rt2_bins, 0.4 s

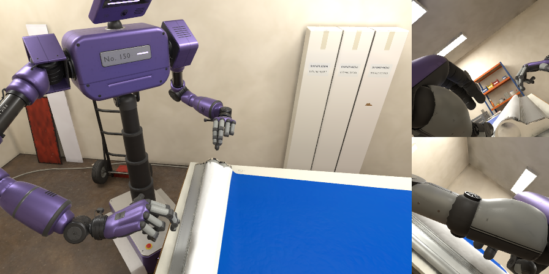R 785 -187 978, 42 66 -63, 27 57 78, 63, tips 210 24 97, 34 119 219, 4 107 209, -16 59 116, -28 52 140. L 448 334 999, 58 -59 -56, -42 37 -83, 50, tips 26 -67 217, 37 -143 220, 7 -144 219, -18 -75 98, -38 -74 89. Camera 1471 -507 1840, -69 51 -51, 60 80 -1

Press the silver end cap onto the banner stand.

0 115 115 172 128 128 128 157 128 128 128 129 129 128 128 128 128 128 128 128 128 128 128 122 156 155 128 128 128 180 128 128 128 128 128 128 128 128 128 128 128 128 128 128 128
